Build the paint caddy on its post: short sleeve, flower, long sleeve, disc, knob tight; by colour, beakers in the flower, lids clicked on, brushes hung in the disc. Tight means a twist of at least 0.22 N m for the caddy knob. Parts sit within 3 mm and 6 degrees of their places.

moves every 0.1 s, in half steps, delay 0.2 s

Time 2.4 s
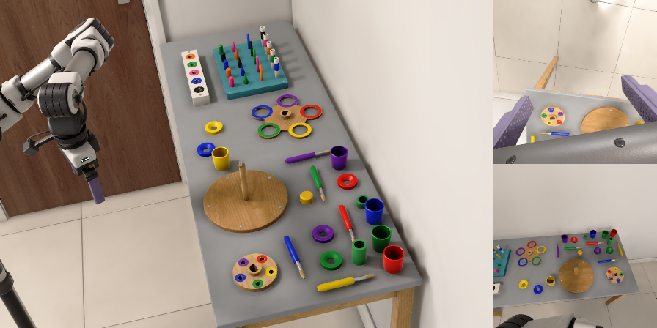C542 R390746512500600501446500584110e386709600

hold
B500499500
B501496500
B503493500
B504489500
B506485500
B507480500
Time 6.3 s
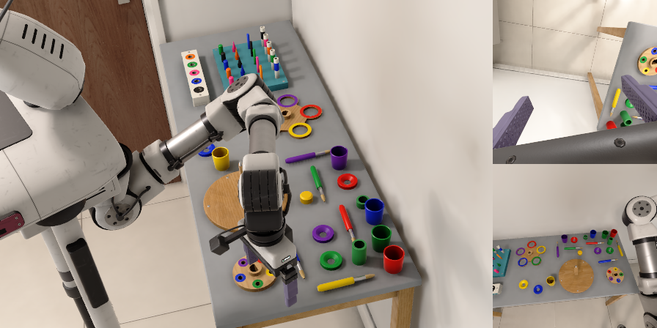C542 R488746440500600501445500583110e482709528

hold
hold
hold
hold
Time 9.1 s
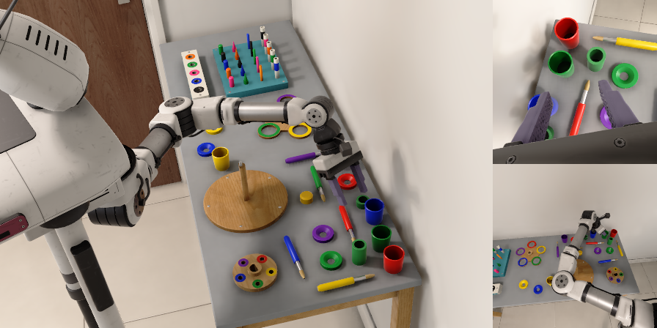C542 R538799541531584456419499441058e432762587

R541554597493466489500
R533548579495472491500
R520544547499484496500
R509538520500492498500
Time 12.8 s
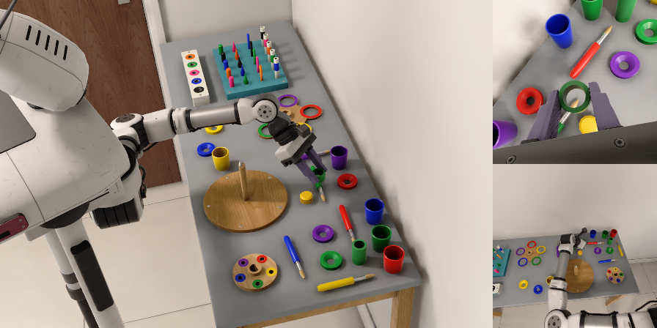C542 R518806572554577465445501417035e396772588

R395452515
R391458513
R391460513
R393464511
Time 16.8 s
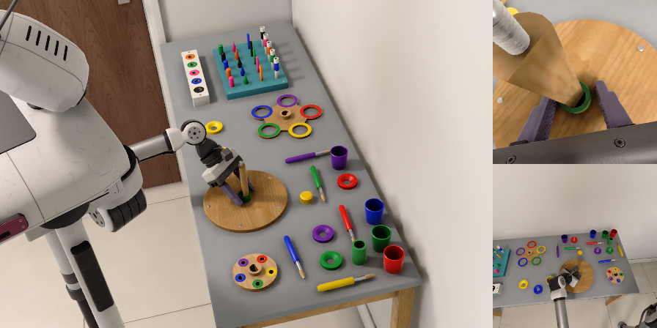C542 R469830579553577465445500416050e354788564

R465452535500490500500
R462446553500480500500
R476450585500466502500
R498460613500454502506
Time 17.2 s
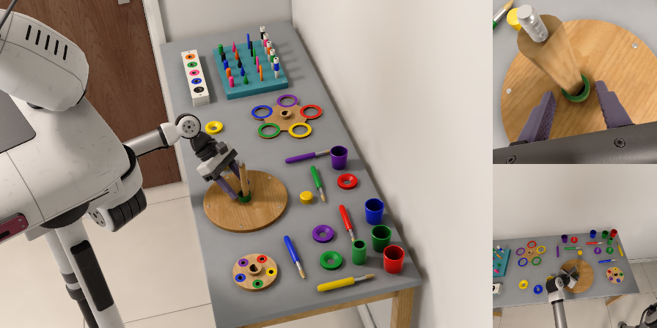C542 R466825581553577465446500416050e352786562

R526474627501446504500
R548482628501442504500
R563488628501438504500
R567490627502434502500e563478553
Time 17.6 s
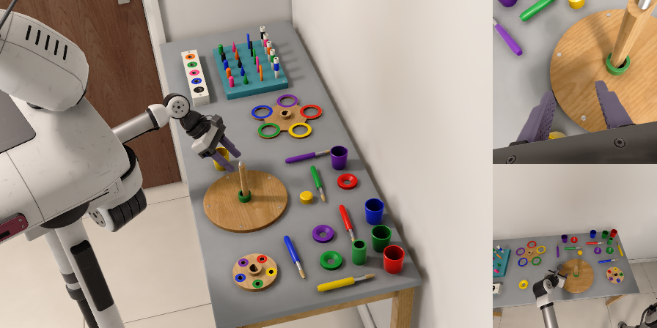C542 R464815603560578483474499403056e351780566

R567490625502434502500
R565492624500434502500
R565500624499434504500
R565508622500436502500
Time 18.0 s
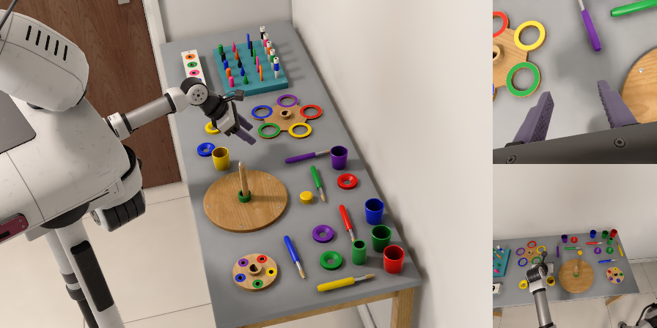C542 R477813629559580511519499402056e364774577

R568514619502440502500
R569516613502446500500
R561518596502456500500
R548522576502466500500
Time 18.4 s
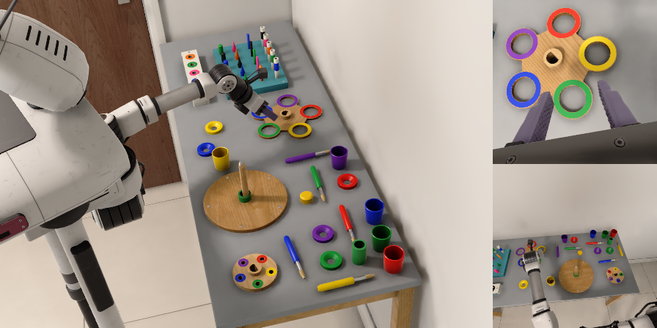C542 R490813654547581534559499419056e384769587

R528530544502480500500
R514536518502490500500
R501528504
hold
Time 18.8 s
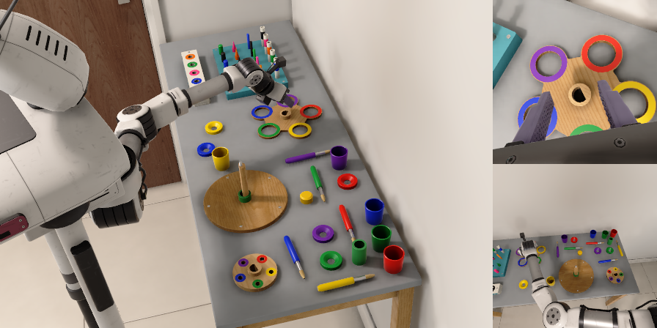C542 R500817669538581544576499435056e404768590

R500502500
hold
hold
hold
R502512500
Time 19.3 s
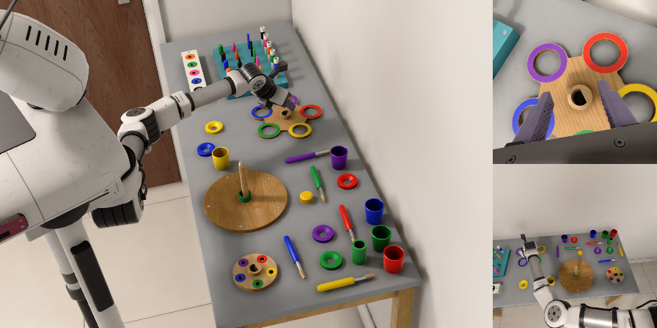C542 R501821670537581546578500437056e405769589

R506522501500502500500
R506534501
R504536501
R502532500
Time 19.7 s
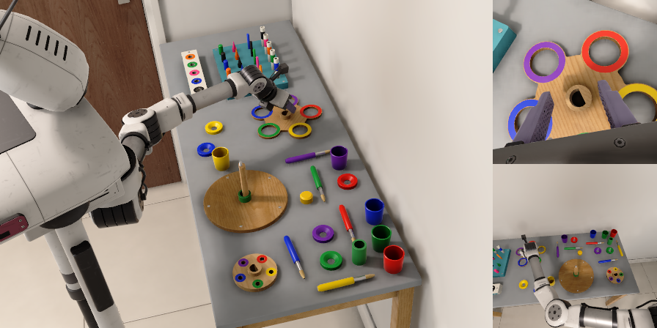C542 R501824670537581545577500437056e406770589

R502522500
R500512500
hold
hold
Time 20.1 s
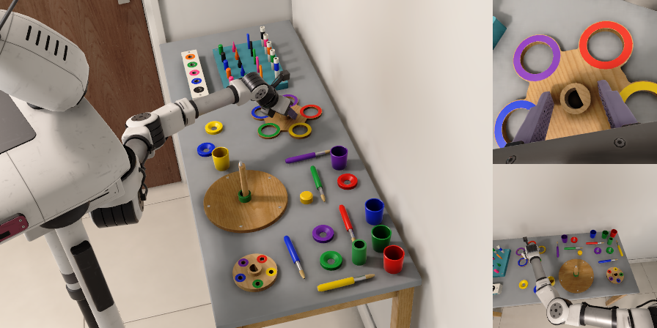C542 R502830670537581545577500436056e408773588

R498500500500500500471
hold
hold
hold
hold
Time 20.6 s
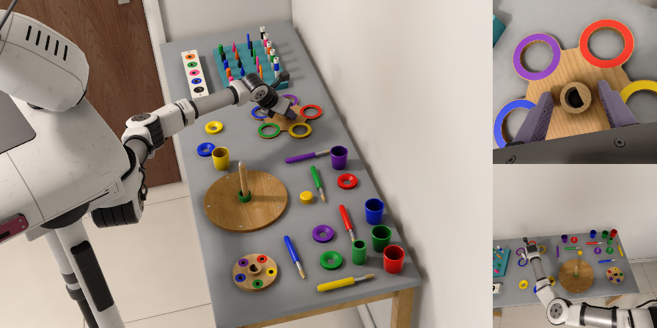C542 R502830670537581545577500436050e408773588

hold
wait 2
R500480498500502500500
R497460493500508500500
R486438474500526500500
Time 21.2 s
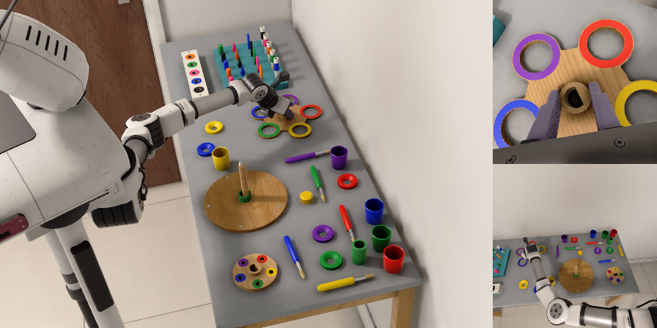C542 R502830670537581545577500436035e408773588

R473430450500546500500
R467428435500560500500
R466432426500566500500
R468438425500568500500
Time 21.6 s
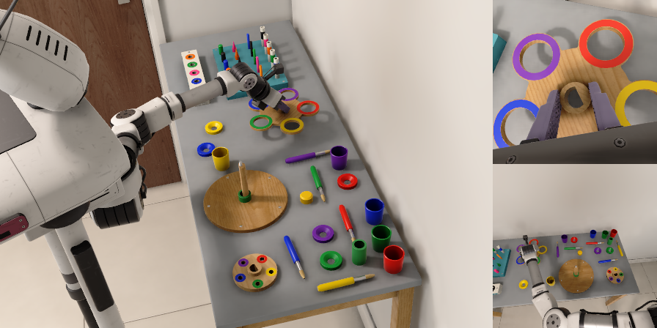C542 R498818663546581536561500421035e399770589

R470442425500568500500
R475448422500568500500
R477454420500568500500
R479460418498568500500
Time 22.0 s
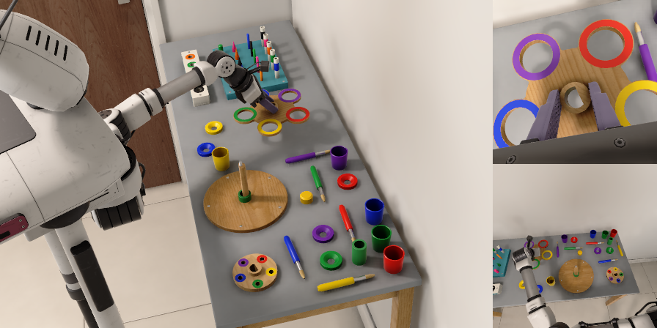C542 R492805648558581511519501402035e386767587

R481462419498568500500
R482462417500568500500
R482460417500568500500
R479462418498568502500
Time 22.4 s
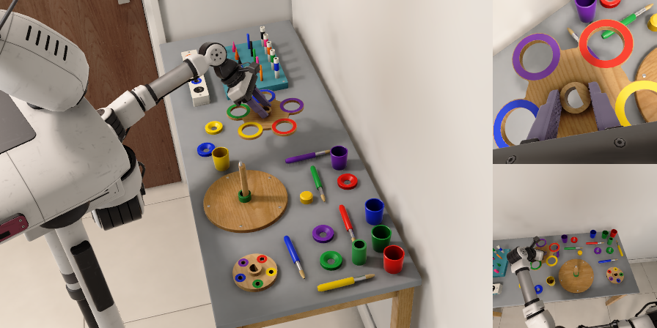C542 R487797631556581484472500404035e382766587

R475462418498568502500
R471466417500568500500
R470472413500568500500
R468480411500568500500e511486506
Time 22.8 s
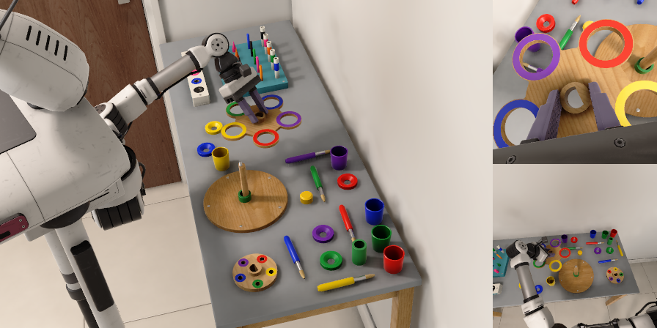C542 R482789615542581460431500427035e384763588

R467484406500568500500e501460506
R463488404498568500500e491434505
R460492401498566502500e490432503
R463498408500558502500e494442501
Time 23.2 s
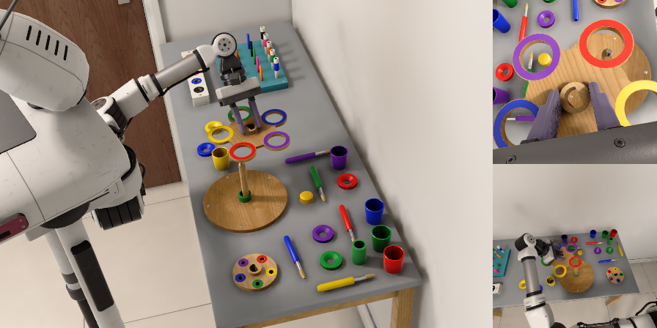C542 R476786597520581445406501467035e385759589

R469506421500548500500e496466501
R481518451498530500500e498490500
R493530479
R501524496
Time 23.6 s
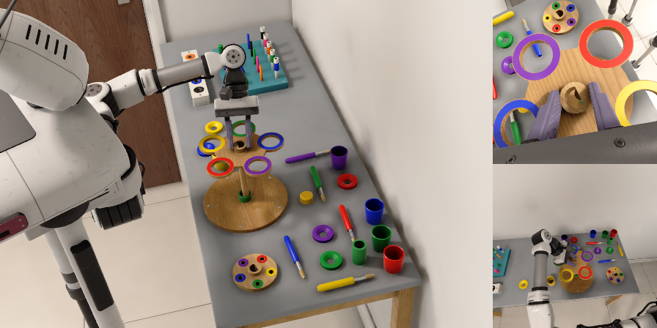C542 R468786579497581442400500505035e383747589

hold
hold
hold
R498512502500502500500
R498526502
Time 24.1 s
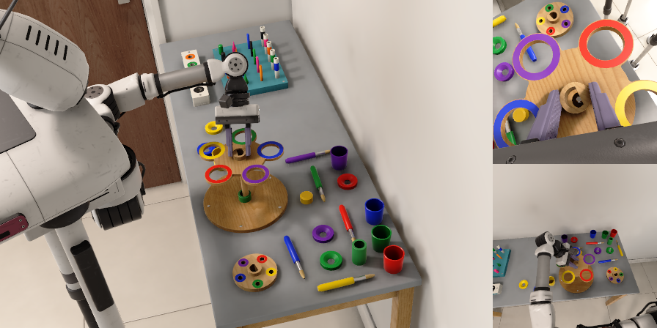C542 R468790578496581441400500507035e383749589

R500532500
R500528500
R500526500
R500526500
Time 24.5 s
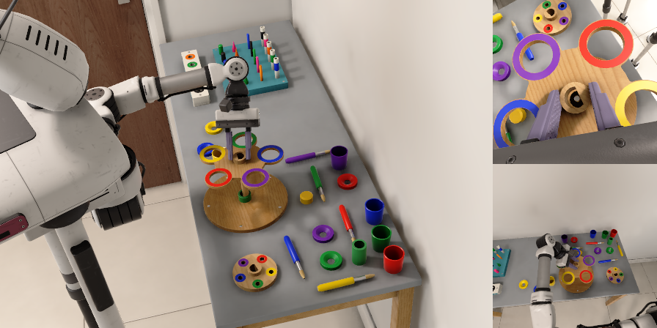C542 R468794578495581441400500508035e383751589

R500538500
R500554500
R500568500
R500576500
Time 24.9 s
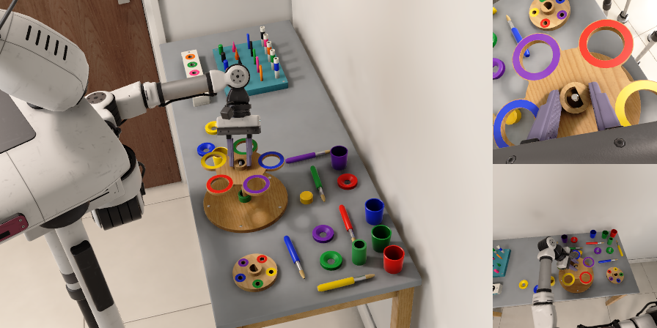C542 R468800578495581441400500508035e383755589

R500574500
R500564500
R500546500
R500532500502500500500
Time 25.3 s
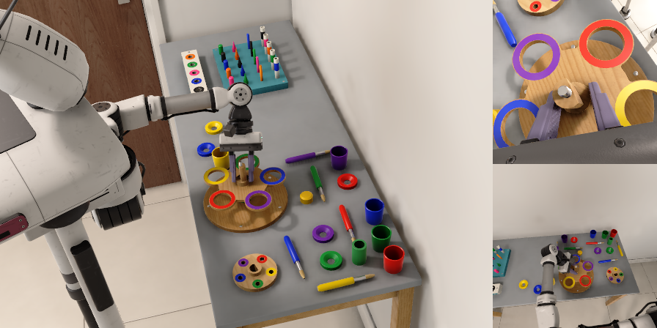C542 R468815578495581441400500507035e383762588

R500516500
R500506500
hold
hold
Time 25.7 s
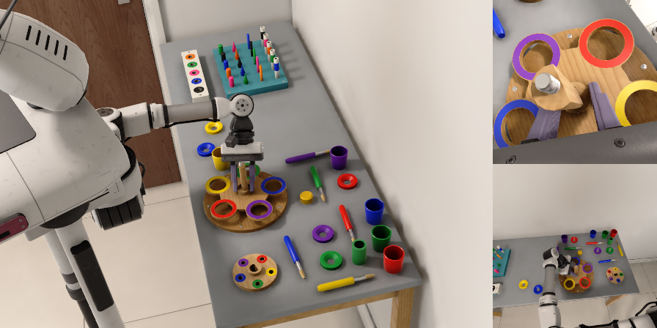C542 R468822578495581442400499508035e384766587

R500502500500500500515
hold
hold
hold
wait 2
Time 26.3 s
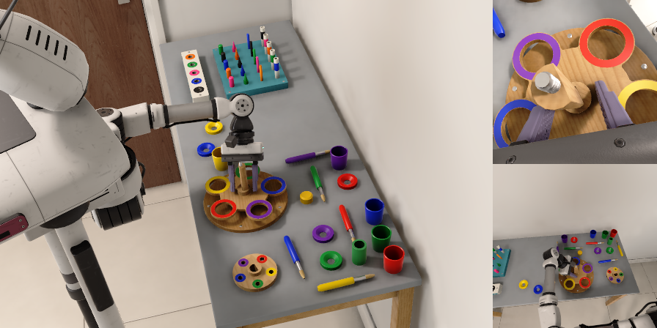C542 R468822578495581441400500508050e384766587

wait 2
R500484512
R502464527
R510436542
R520416547
R541406536
R564408515500500500508
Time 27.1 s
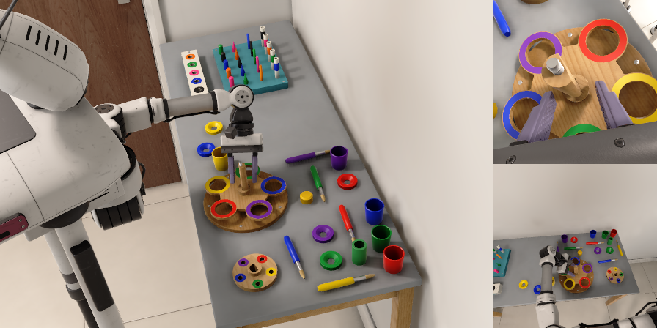C542 R468818582495581441400499507050e385762588

R590426478e577458513
R604448448e585468510
R606472420e586482504
R602490407
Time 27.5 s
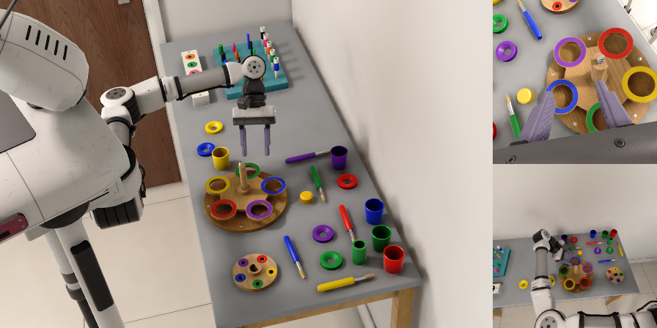C542 R478799587495581441400500507050e397753591

R593502398
R586518391
R583520389500502500500
R583520389500506500500
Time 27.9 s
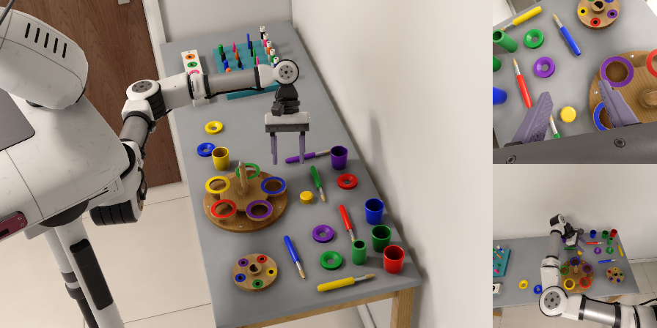C542 R502794568495581442400499508058e414751591

R582522391500512500500
R584526395502518498500
R583532397505522497500e611504455
R581538400507524497500e613500445
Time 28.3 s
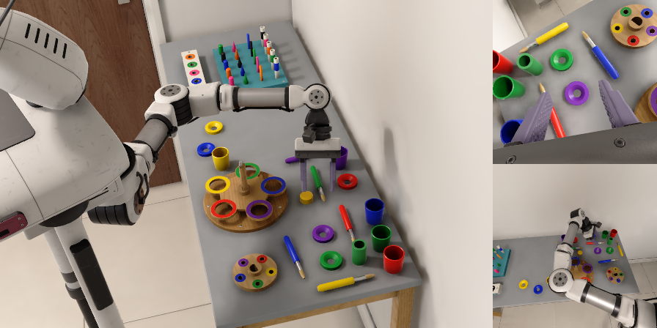C542 R519798545492581442401499512058e433753588

R571540413508520497500
R559540430507516497500
R534542458505508497500
R515542482502504498500
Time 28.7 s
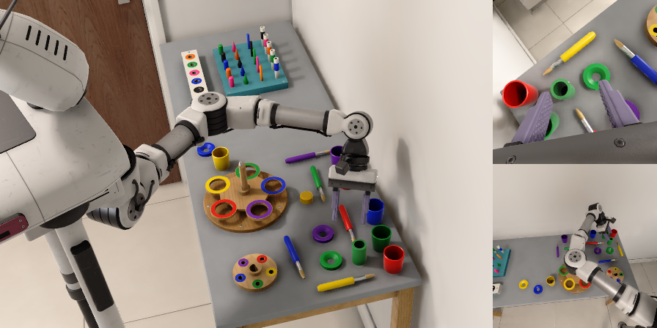C542 R535805525484584447404499528058e456754577

R502526498
R500510500
hold
R500500500
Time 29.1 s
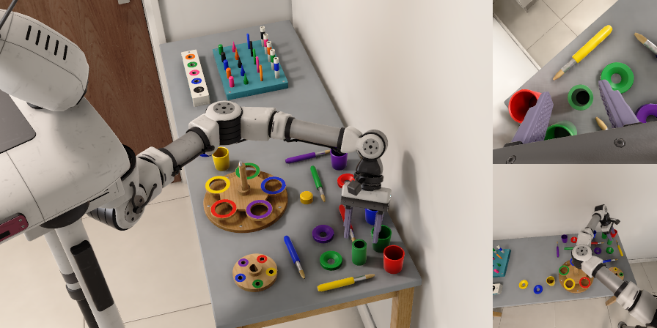C542 R540813519483585450405500532058e462757572

R500502500
R498512500
R496524499
R494534499
R496536499
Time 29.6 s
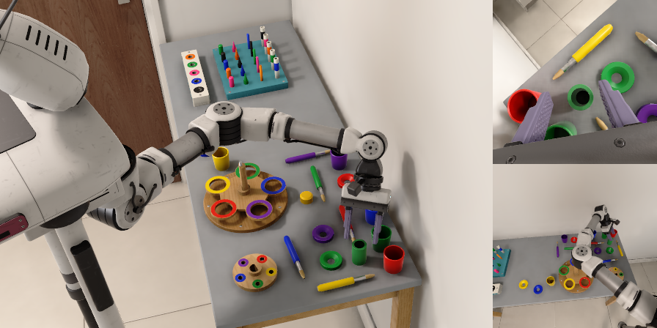C542 R540813519483585450405500532058e462758572

R498532500
R500524500
R500514500500498498500
hold
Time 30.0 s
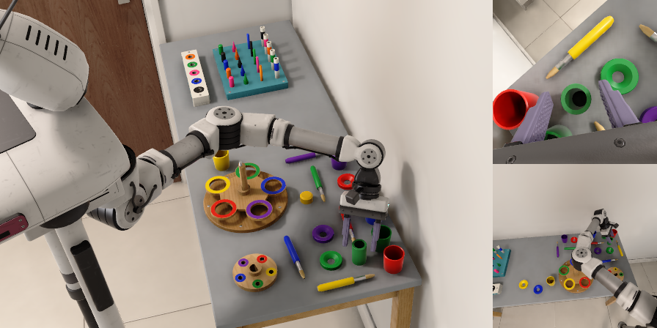C542 R539821519483585450405500532058e461761572

R500500502500500500500
R500500500500500500469
R500500500500500500500
hold
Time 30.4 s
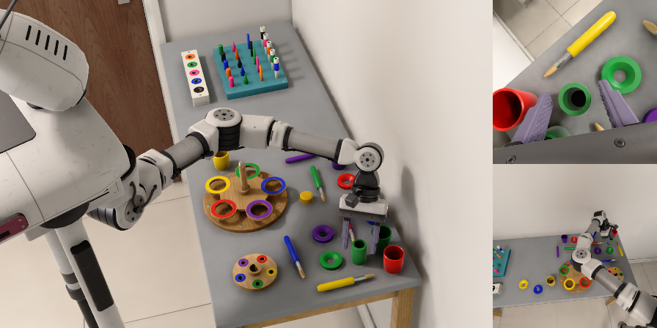C542 R539823519484585450405500531058e461762572

hold
hold
hold
hold
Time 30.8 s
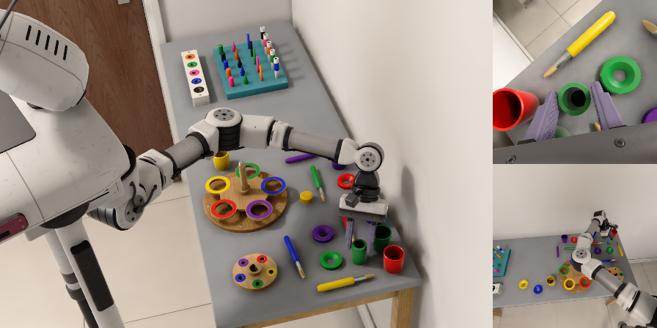C542 R539823519484585450405500531036e461762572

hold
R500480502500500500490
R493460505
R474442527
R453436548
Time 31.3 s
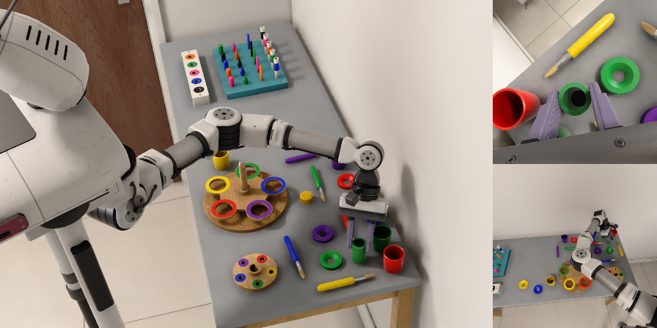C542 R539820519484585450405500531035e461762572

R436432568
R424432576
R415436583
R409440582
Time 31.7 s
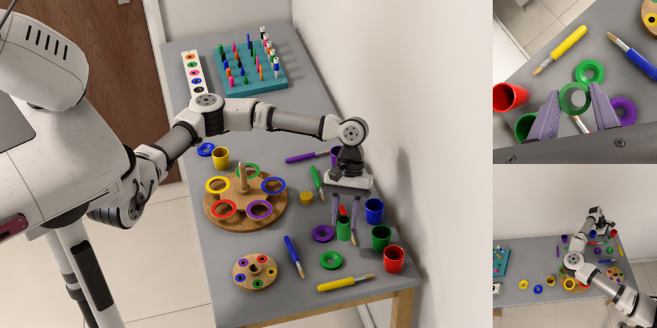C542 R528807530484585450405501531035e451755579

R406444579
R404446577
R402448579
R402450579e403468514
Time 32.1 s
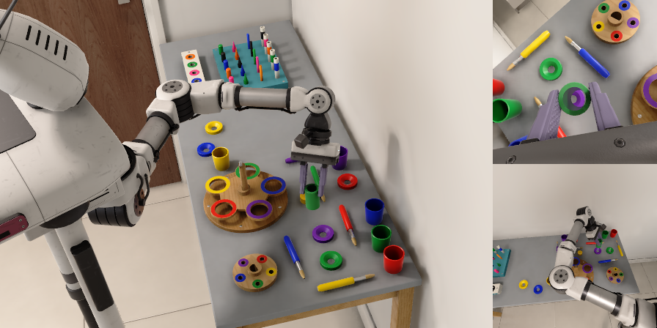C542 R510795546484585450405501531035e432750588

R400452577
R398454574e399458502
R398458574e402442494
R401466571e409426485
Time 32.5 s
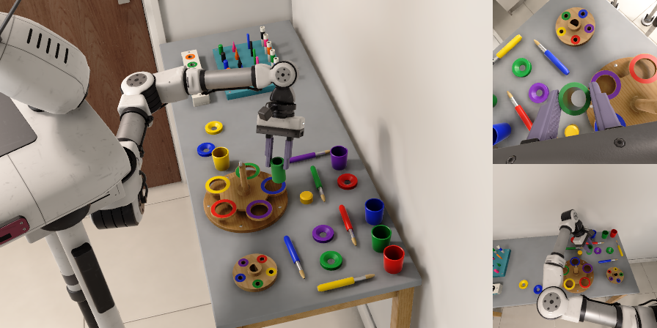C542 R490785562484585450405500531035e411744592

R415476561e426448483
R435484547e446458484
R462508527e473472490
R484526510e491484495
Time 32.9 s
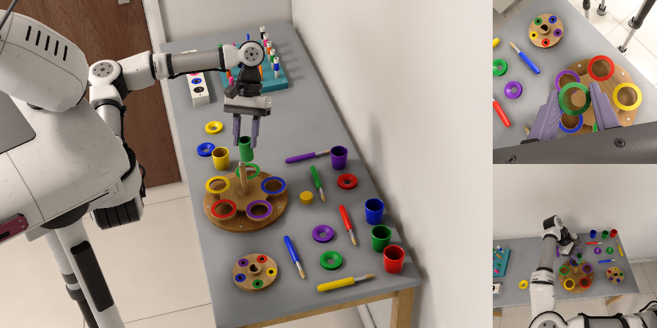C542 R471778576484585450405500531035e392732589

R498524502
hold
hold
hold
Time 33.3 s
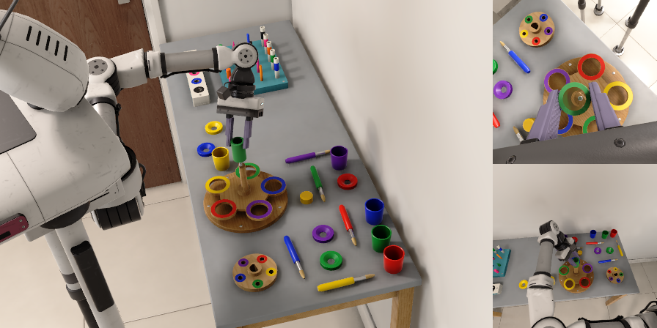C542 R468782578483585450405500531035e388729588

R500514500
R500528500
R500534500500502500500
R500530500
R500528498502500500500
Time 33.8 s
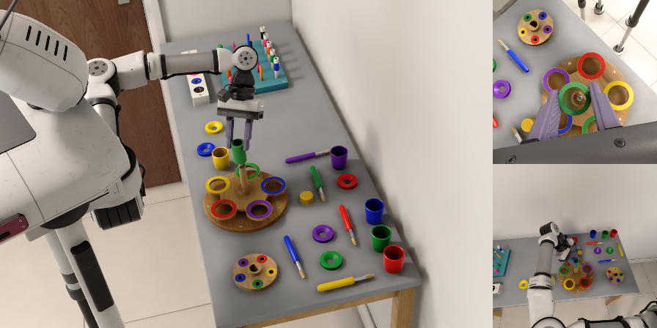C542 R468785578483585450405500531035e388730588

R500530498
R500546500
R500564502
R500572500
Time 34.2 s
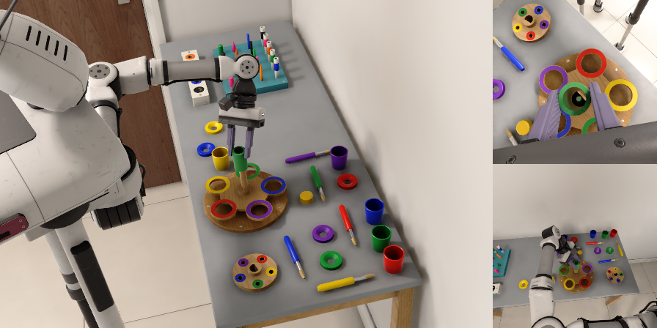C542 R468790578483585450405500532035e389734589

R500566500
R500552500e506520503
R500536500
R500518500
